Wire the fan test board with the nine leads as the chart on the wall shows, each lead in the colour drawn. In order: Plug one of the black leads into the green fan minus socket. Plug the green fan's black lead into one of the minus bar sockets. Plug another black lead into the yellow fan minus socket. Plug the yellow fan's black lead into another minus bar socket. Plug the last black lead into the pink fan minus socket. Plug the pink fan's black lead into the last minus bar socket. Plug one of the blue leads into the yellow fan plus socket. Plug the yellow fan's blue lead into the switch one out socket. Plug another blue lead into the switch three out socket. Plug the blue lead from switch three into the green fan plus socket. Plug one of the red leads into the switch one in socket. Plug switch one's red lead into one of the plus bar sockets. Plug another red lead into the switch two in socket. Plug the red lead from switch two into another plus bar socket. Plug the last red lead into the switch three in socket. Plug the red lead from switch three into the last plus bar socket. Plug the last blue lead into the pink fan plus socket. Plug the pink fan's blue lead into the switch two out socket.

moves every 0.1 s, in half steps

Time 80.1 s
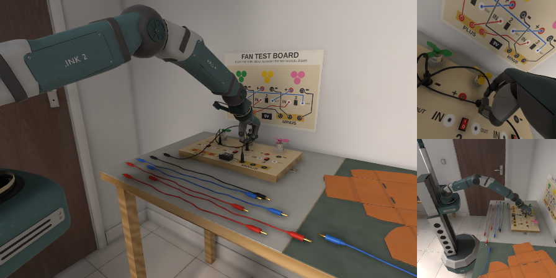C518 R536577474492599511578499563000t517537606i519554609m507544563e469487387

R498520498
R498524498
R498524500
hold
hold
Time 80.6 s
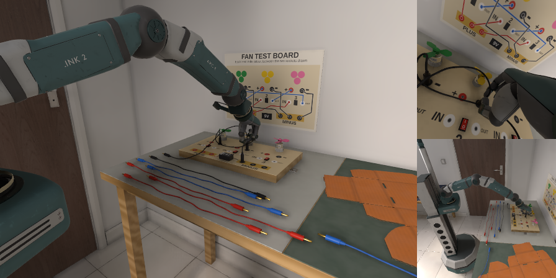C518 R536577474492599512578499563000t517537606i519554608m507544563e469487387

R498510500t503522486i505480484m500500501
R498500500500500500500t502511495i502491492m500499505
R498498500t501498500i500506498m500499506
Rt500492500i499511499m500498508
R500496500t499490500i496513500m500500506
